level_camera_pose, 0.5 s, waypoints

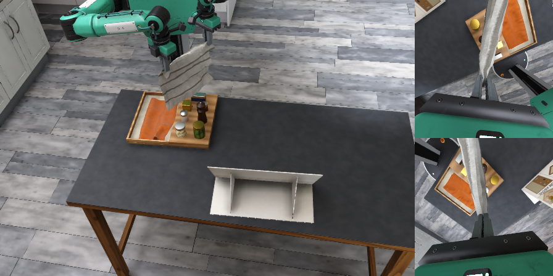R -218 957 1249, -1 100 0, 70 0 -72, 2. L -56 959 1411, 0 100 0, -70 0 71, 9. Base. Camera 1363, -4 74 67, 100 6 0
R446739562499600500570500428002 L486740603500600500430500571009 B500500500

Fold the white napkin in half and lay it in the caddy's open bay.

R445739562499600499570500429001 L485740603500600500428500570005
